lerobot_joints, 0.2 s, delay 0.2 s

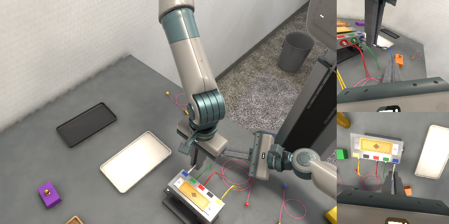R joints 91 5 -119 88 -88 61 62, 577 43 82, 0 0 -100, 34 -94 0, 8. L joints 35 45 -89 119 150 27 102, 481 15 51, 56 -74 -37, -60 -67 44, 0. Torso joints 797. Base. Camera 830 351 797, -29 -57 -77, -89 45 0
{"right_j1.pos": 90.8, "right_j2.pos": 4.8, "right_j3.pos": -118.7, "right_j4.pos": 87.6, "right_j5.pos": -88.1, "right_j6.pos": 61.4, "right_j7.pos": 62.4, "right_grip.pos": 6, "left_j1.pos": 35.0, "left_j2.pos": 45.1, "left_j3.pos": -88.8, "left_j4.pos": 119.1, "left_j5.pos": 150.4, "left_j6.pos": 27.1, "left_j7.pos": 102.2, "left_grip.pos": 0, "t1.pos": 797.2, "forward.pos": 0.0, "left.pos": 0.0, "turn_left.pos": 0.0}

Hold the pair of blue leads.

{"right_j1.pos": 90.7, "right_j2.pos": 4.8, "right_j3.pos": -118.7, "right_j4.pos": 87.3, "right_j5.pos": -88.0, "right_j6.pos": 61.4, "right_j7.pos": 62.1, "right_grip.pos": 0, "left_j1.pos": 36.3, "left_j2.pos": 45.1, "left_j3.pos": -90.4, "left_j4.pos": 119.0, "left_j5.pos": 149.3, "left_j6.pos": 27.5, "left_j7.pos": 104.2, "left_grip.pos": 0, "t1.pos": 797.4, "forward.pos": 0.0, "left.pos": 0.0, "turn_left.pos": 0.0}
